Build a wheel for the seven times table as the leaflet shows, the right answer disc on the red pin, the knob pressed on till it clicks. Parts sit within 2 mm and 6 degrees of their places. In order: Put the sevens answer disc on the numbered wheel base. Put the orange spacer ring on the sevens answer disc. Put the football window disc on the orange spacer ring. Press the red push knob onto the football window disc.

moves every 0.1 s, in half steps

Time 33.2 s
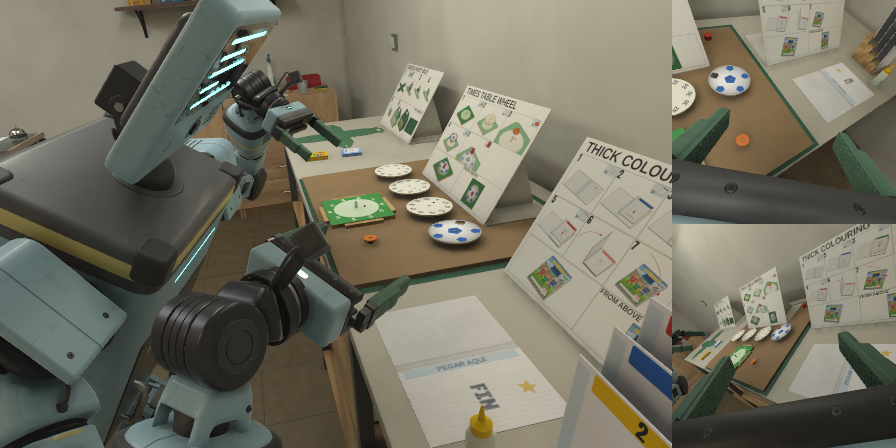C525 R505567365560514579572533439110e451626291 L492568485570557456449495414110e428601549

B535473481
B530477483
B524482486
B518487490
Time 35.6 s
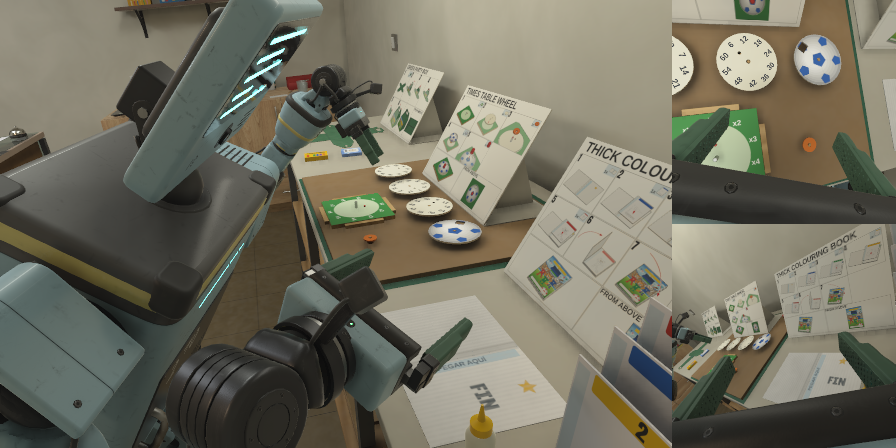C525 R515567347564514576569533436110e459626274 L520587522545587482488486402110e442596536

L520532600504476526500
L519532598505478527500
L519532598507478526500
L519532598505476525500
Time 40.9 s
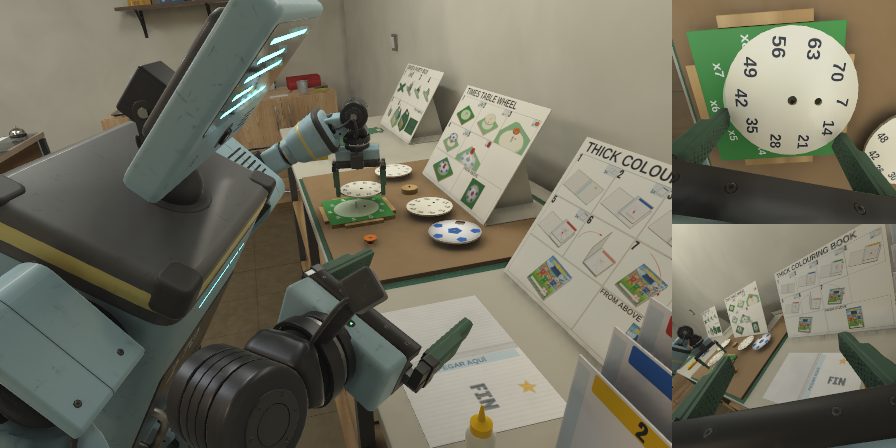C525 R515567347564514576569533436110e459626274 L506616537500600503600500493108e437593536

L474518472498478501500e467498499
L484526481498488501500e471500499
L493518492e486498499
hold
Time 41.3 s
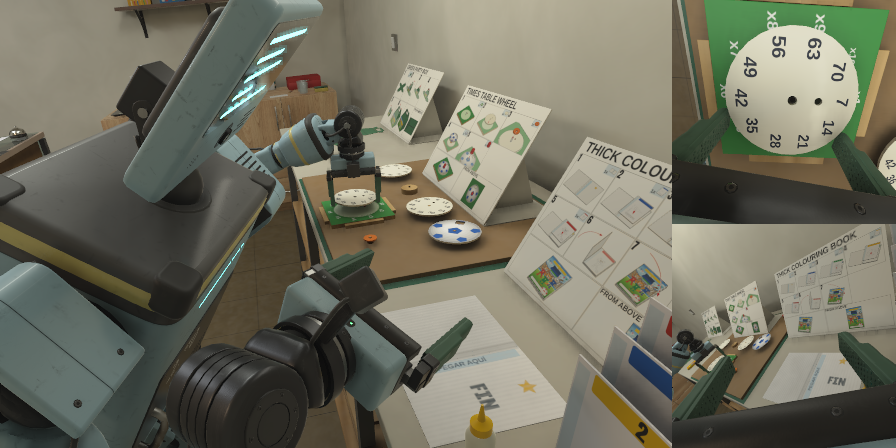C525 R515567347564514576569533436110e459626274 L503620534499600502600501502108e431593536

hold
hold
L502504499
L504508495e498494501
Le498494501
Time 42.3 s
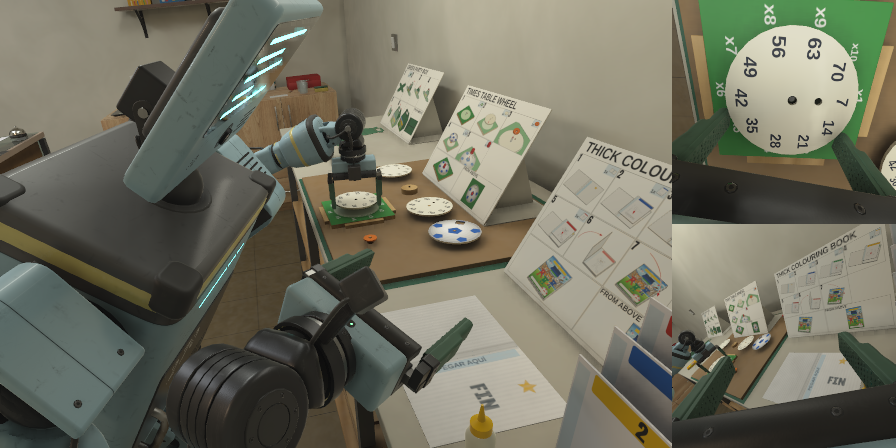C525 R515567347564514576569533436110e459626274 L504622533499600502600501502108e431592536

L500516500e489484502
L500516500
L501516502
L501514502
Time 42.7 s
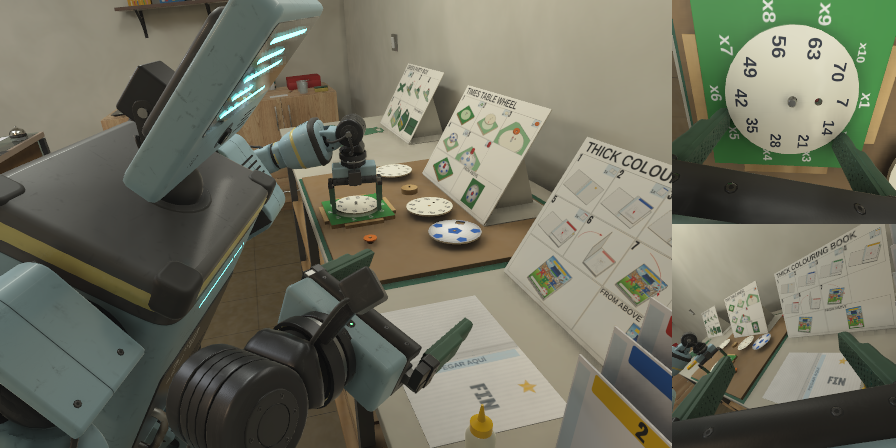C525 R515567347564514576569533436110e459626274 L504626533499600502600501502108e429590536

L500508500
hold
hold
hold
L500500500500500500510
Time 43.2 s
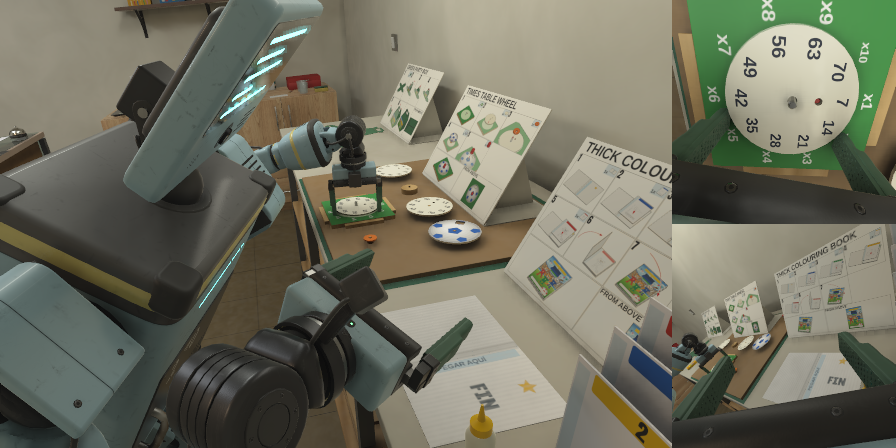C525 R515567347564514576569533436110e459626274 L504626533499600502600501501108e429591536

hold
hold
hold
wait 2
L500490493503500501500
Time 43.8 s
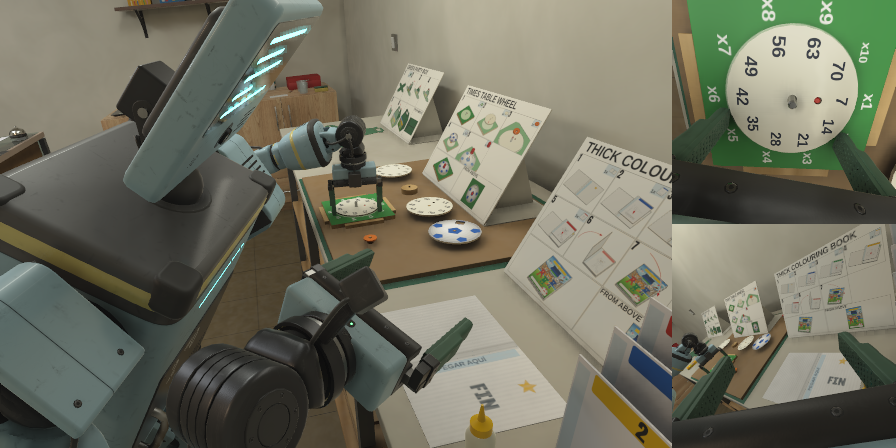C525 R515567347564514576569533436110e459626274 L504626533499600502600501502110e429591536

L501476483504502500460
L502454480511504498460e508478505
L503444475518508499460e517470506
L509462448521510499463e531474505
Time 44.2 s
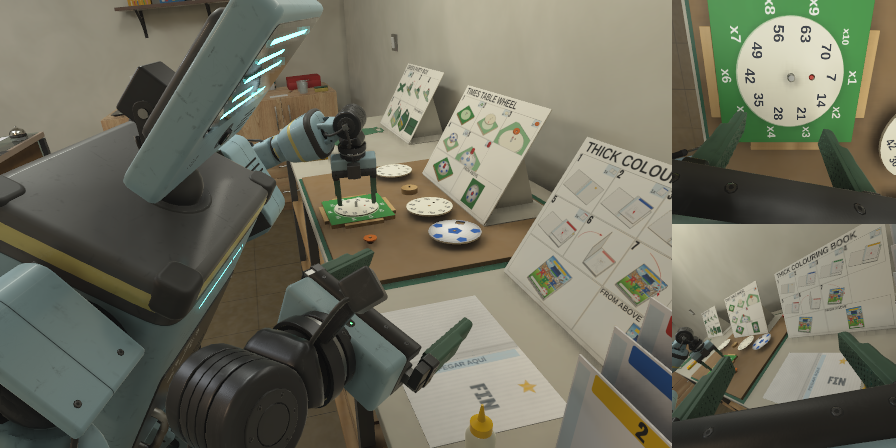C525 R515567347564514576569533436110e459626274 L505616527501599512600499497070e432587537

L517490422522510498500
L518506410525510499500
L518508410525510499500
L518506413522510498500
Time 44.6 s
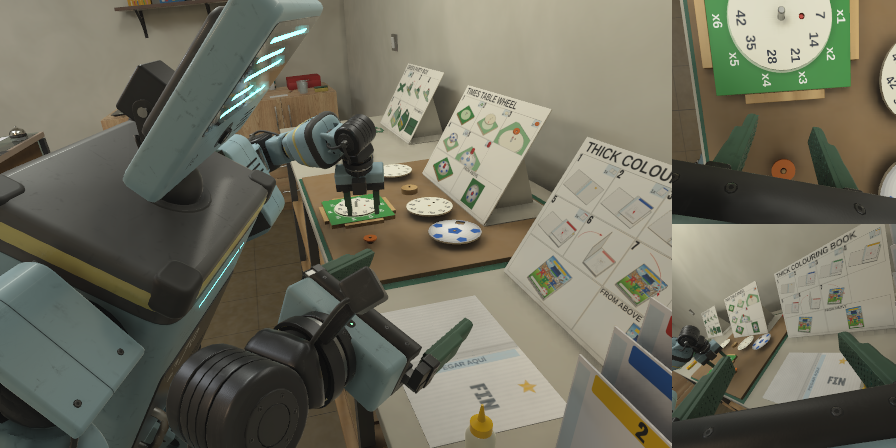C525 R515567347564514576569533436110e459626274 L508617508504595530599499489054e444581538

L515506421520510498500
L512506442513506499500
L508504463509504499500
L503502482
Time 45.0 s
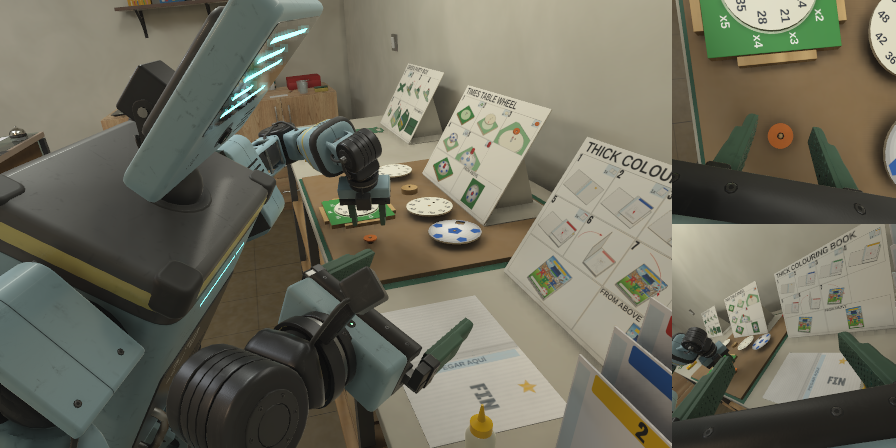C525 R515567347564514576569533436110e459626274 L510618496506592539599500484054e458575536

L501500495
hold
hold
L501518497
L501536495
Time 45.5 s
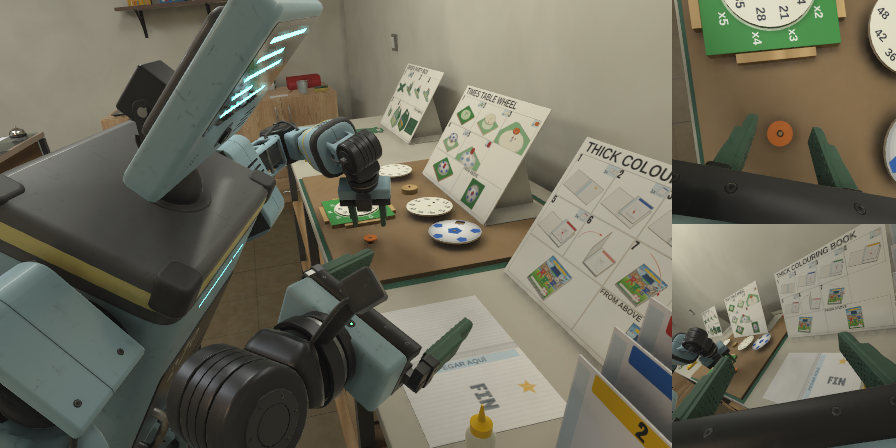C525 R515567347564514576569533436110e459626274 L510620496506592538599500485054e459575535

L501540495
L501532497
L500516500
L500504500
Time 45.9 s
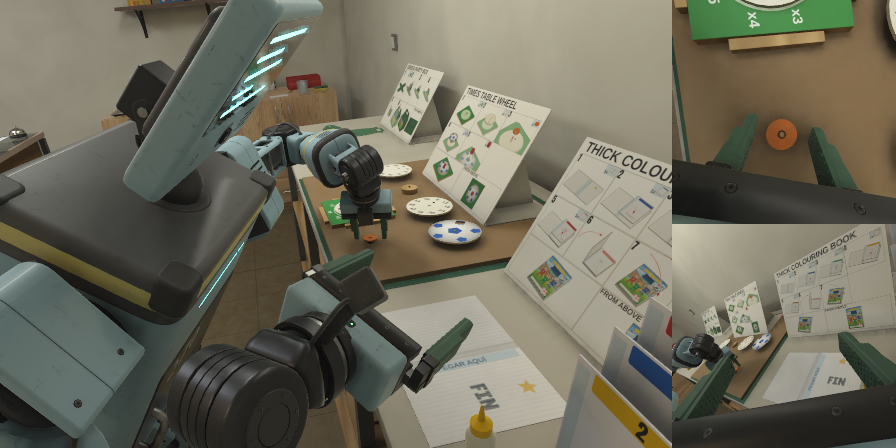C525 R515567347564514576569533436110e459626274 L511626495506592538599500484054e460576535

hold
hold
L500500500500500500466
hold
hold
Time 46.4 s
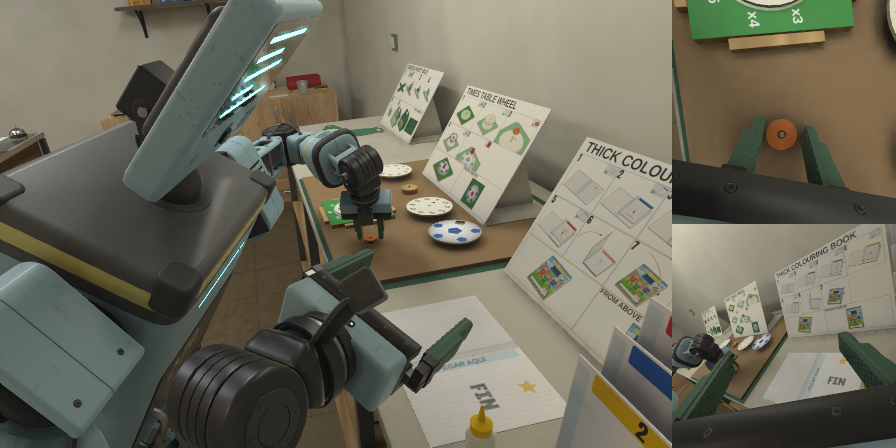C525 R515567347564514576569533436110e459626274 L511626495506592538599500484032e460576535

hold
hold
hold
hold
L500500500500500500490
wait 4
L498476501500506500500
L499454505500512500500
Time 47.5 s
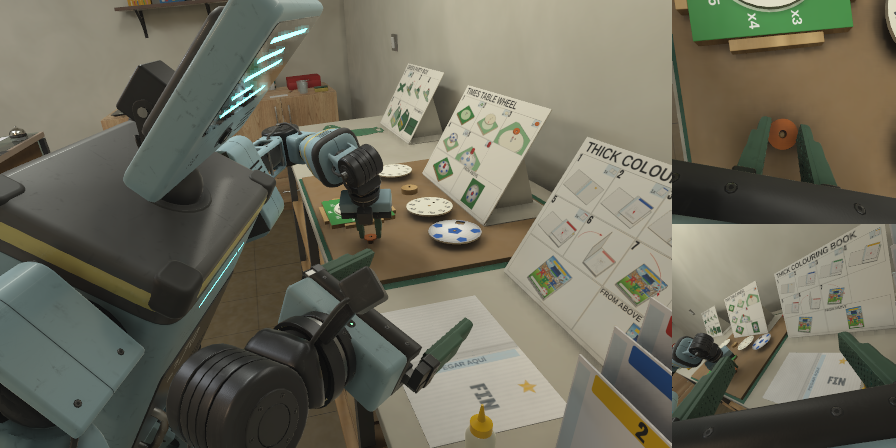C525 R515567347564514576569533436110e459626274 L510624495507592538598500483028e459576535

L498448520500516500500
L494454541501520502500
L491472566500522500500
L489492586500524500500
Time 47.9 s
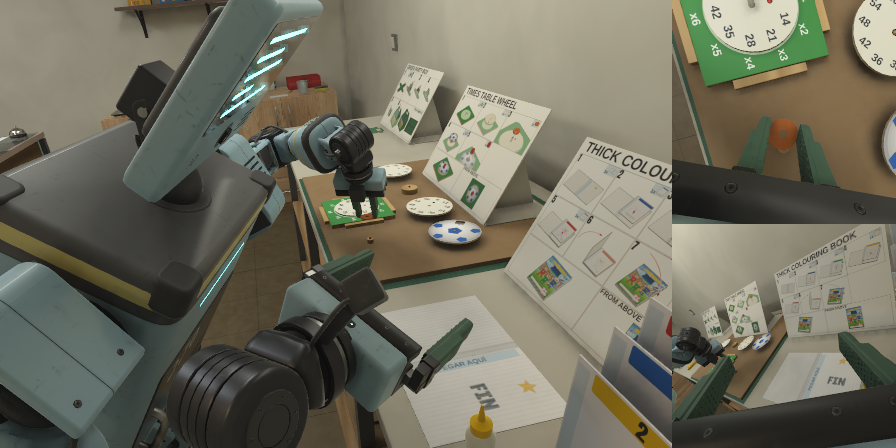C525 R515567347564514576569533436110e459626274 L510615504512592537595500469028e449579537

L487502594500526500500e402542503
L486502597500528500500
L486502597502528499500
L487502594501526497500
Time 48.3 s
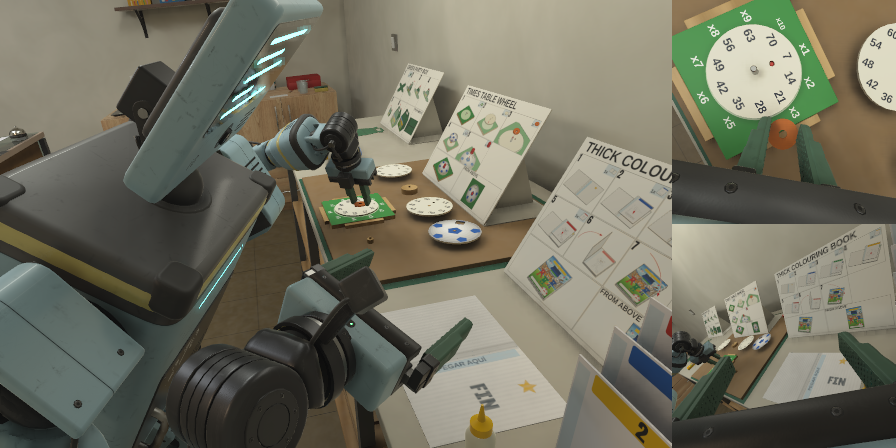C525 R515567347564514576569533436110e459626274 L507615525519592533587500450028e429588537

L488504589502524499500
L489508579500522500500e453514488
L493518551500514500500
L497524525502506499500
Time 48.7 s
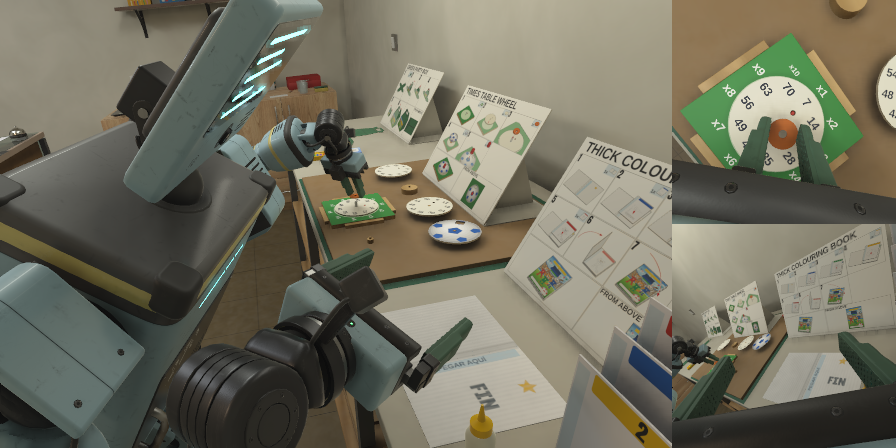C525 R515567347564514576569533436110e459626274 L504617541524592530578499438028e419592534

L501518509502502499500
hold
hold
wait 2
L502502499
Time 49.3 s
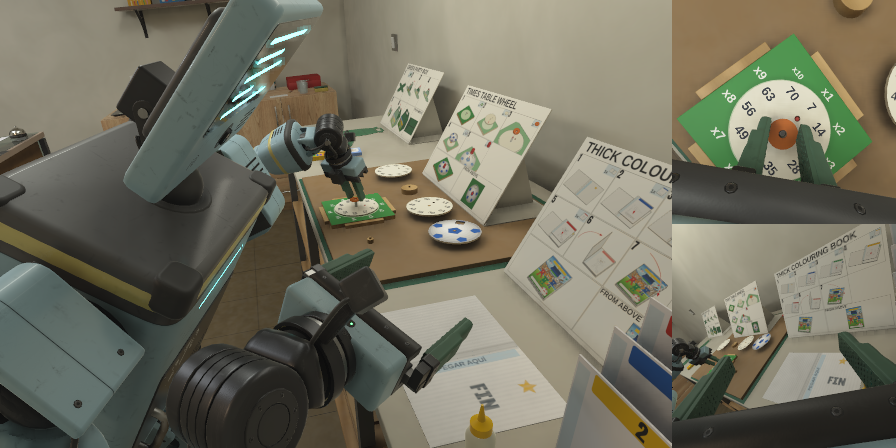C525 R515567347564514576569533436110e459626274 L504619542525592530578499437028e417593534

L502508499
L500512500
L500514500
L500514500
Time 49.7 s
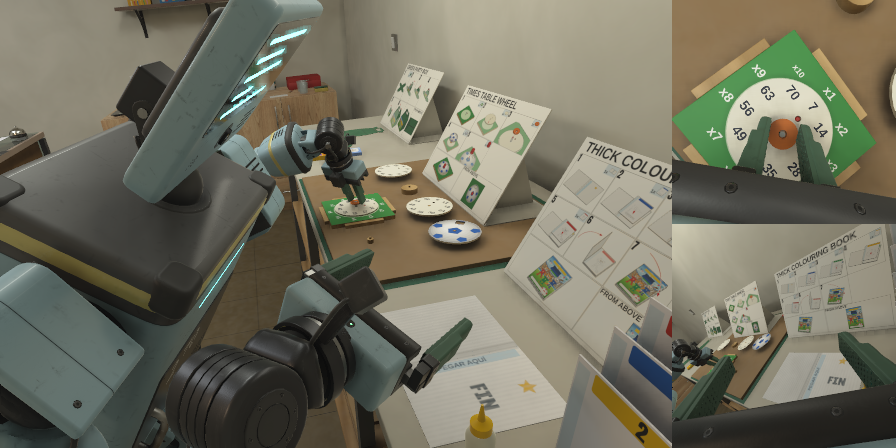C525 R515567347564514576569533436110e459626274 L505622542525592530578500437028e417593534

L500514500
L500512500
L500508500
hold
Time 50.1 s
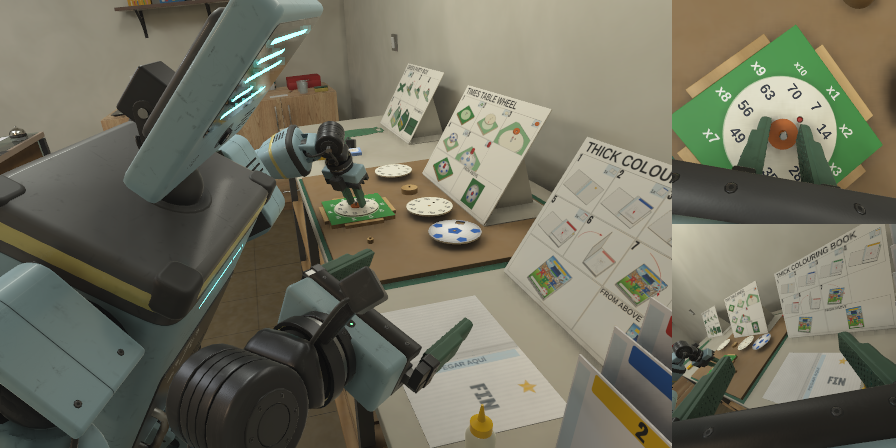C525 R515567347564514576569533436110e459626274 L505624542525592530578499437028e416594533

hold
hold
L500500500500500500526
hold
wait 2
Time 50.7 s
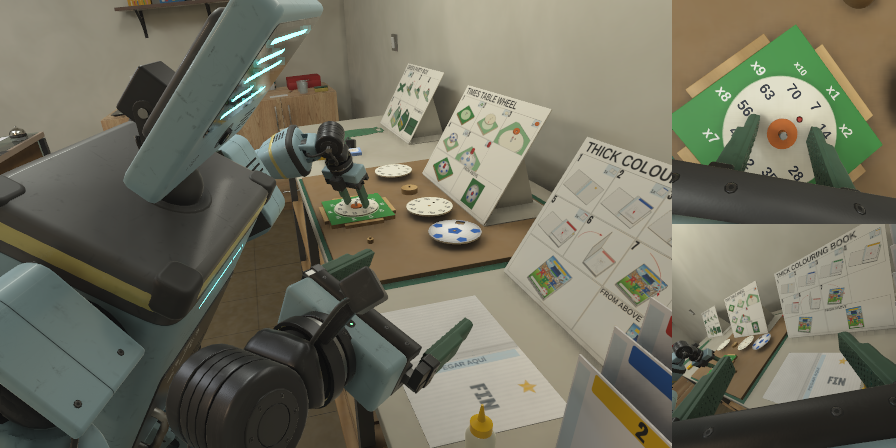C525 R515567347564514576569533436110e459626274 L505624542525592530578499437054e416594533

hold
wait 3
L501472497497500502500
L505448492493498504540
L525454468492496507540
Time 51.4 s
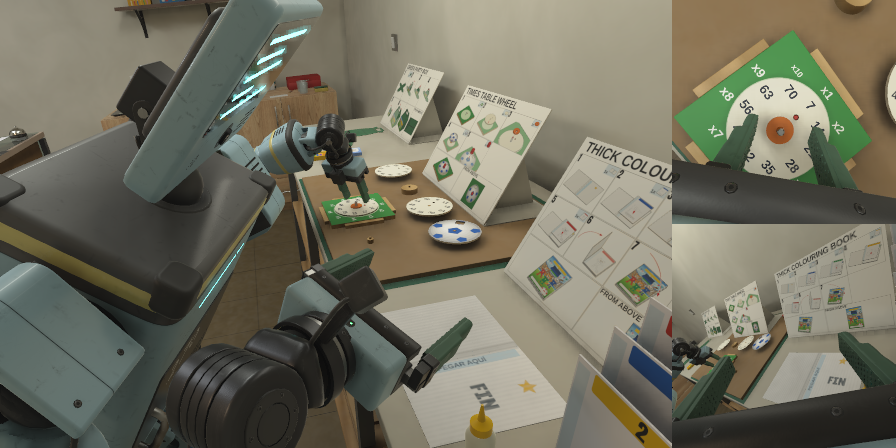C525 R515567347564514576569533436110e459626274 L505618542523593528578499438055e419593534

L548472443491494508540
L561488426489494509540
L563498423489494509500
L565504421488494507500
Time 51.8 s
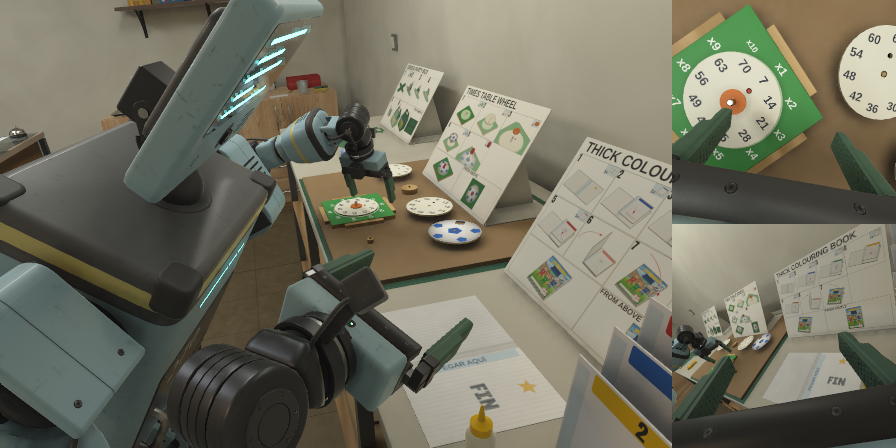C525 R515567347564514576569533436110e459626274 L517615527516596522581500442110e437585538

L567504420488494507500
L567502418488494507500
L566502419488494507500
L567502420488496507500
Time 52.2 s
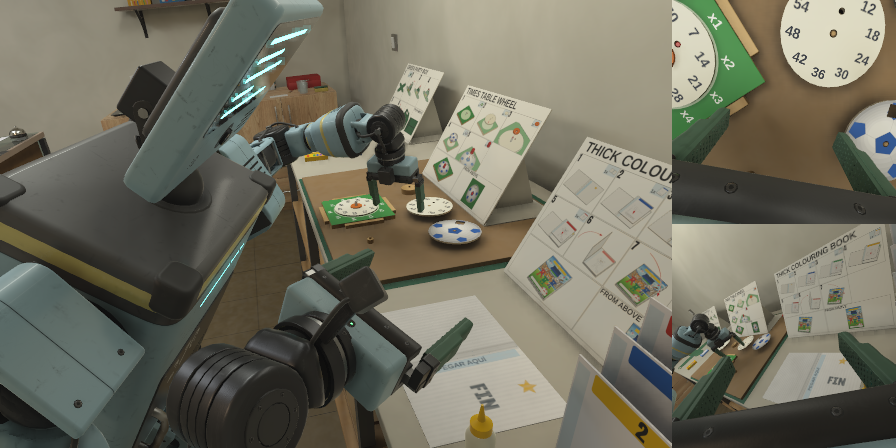C525 R515567347564514576569533436110e459626274 L531616509510599514584499446110e457576536

L565502421490496506500
L566502419490494506500e589470465
L564502420488494507500
L557504428488496507500
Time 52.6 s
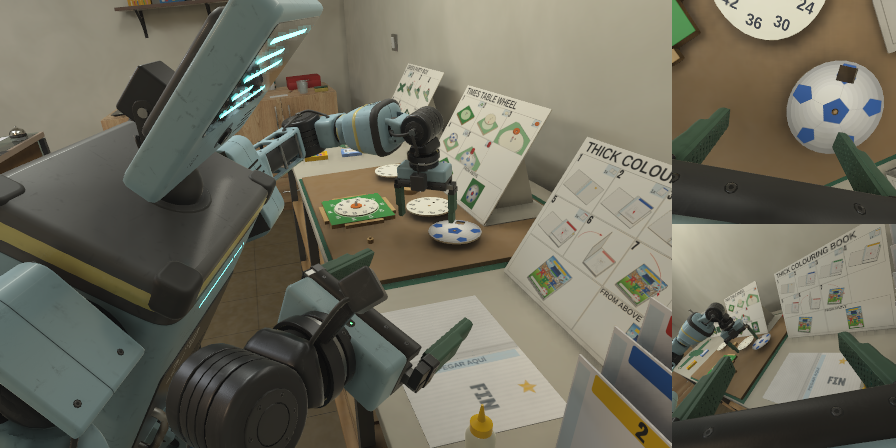C525 R515567347564514576569533436110e459626274 L545617492503600506586500449110e477568528

L549500442491496505500
L533500462
L517500478496498500500
L507500491
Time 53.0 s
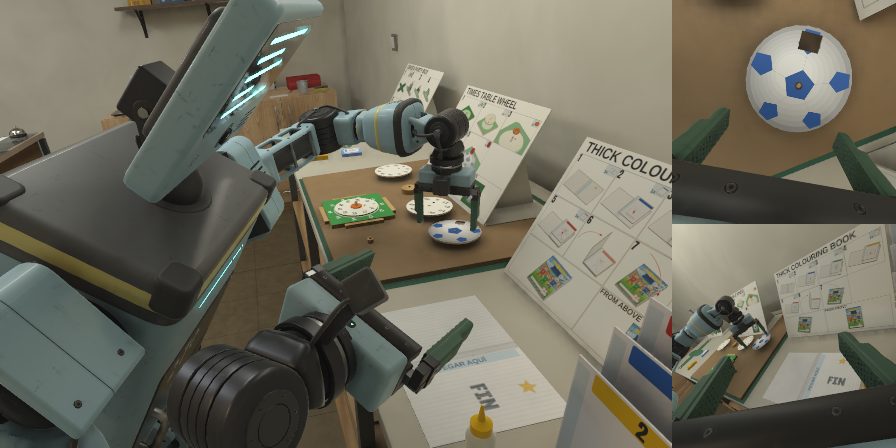C525 R515567347564514576569533436110e459626274 L553617482501600502587500452110e486565522

hold
hold
L503522498
L506544494
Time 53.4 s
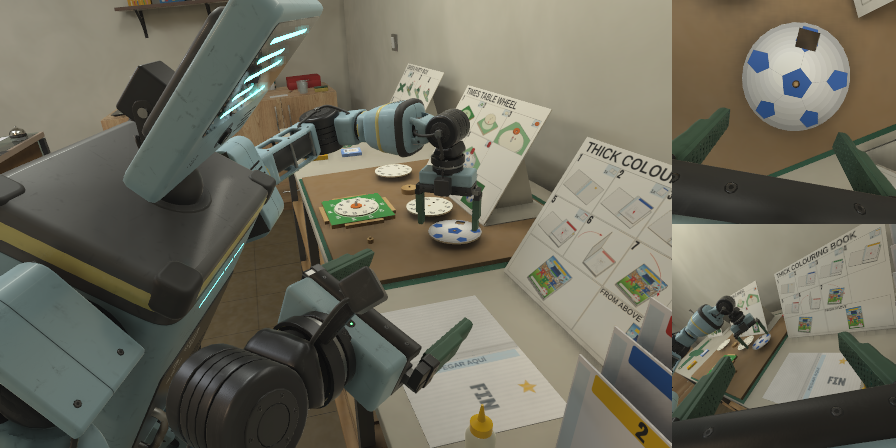C525 R515567347564514576569533436110e459626274 L553619482501600501588500452110e487566522

L507546496
L505532501
L505518509
L507508512e501512502
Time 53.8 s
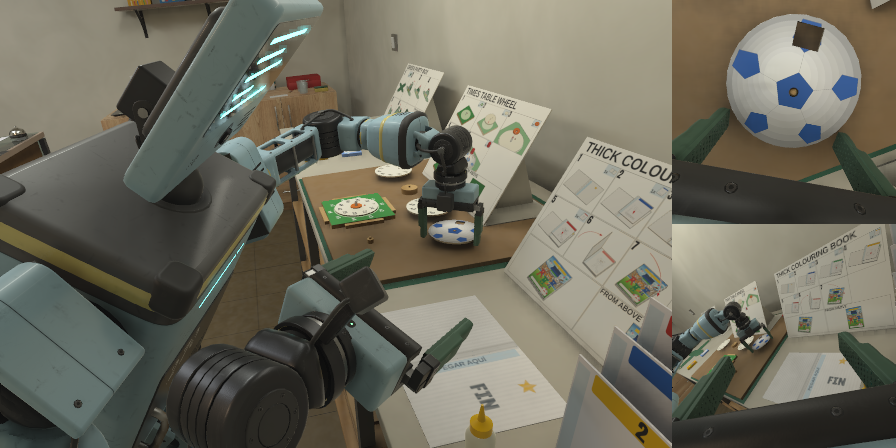C525 R515567347564514576569533436110e459626274 L555626482501600501587500452110e487568521

L505502509e502506499
Le500500500
hold
hold
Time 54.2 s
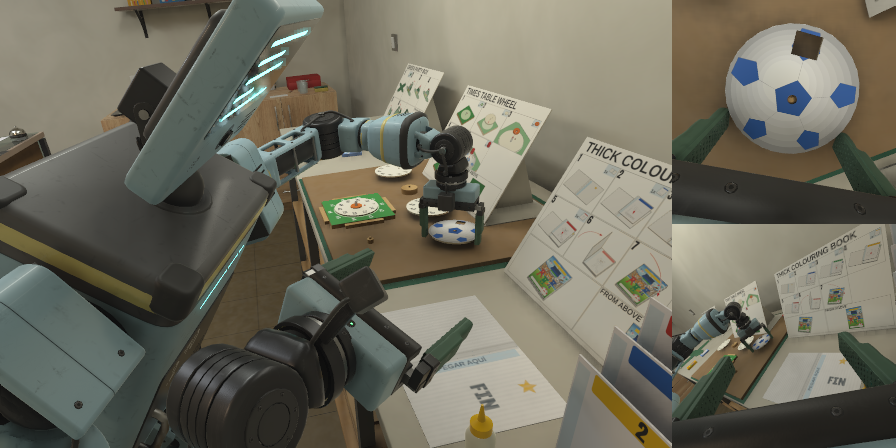C525 R515567347564514576569533436110e459626274 L555627483501600501587500451110e487568521

L500500500500500500493
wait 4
L500500500500500500494
hold
hold
